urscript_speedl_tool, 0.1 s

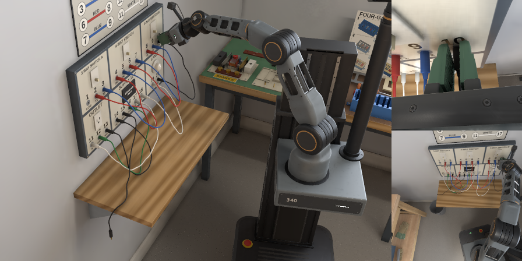R -102 874 1686, -78 54 33, 39 1 92, 11. Base. Camera 1213, 2 62 79, 100 -3 0

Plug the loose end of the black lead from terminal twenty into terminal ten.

speedl(in_tool([0.000, 0.000, 0.000, -0.01, -0.02, -0.01]), a=5)
rq_move(198)
set_base([0.000, 0.000, 0.00])
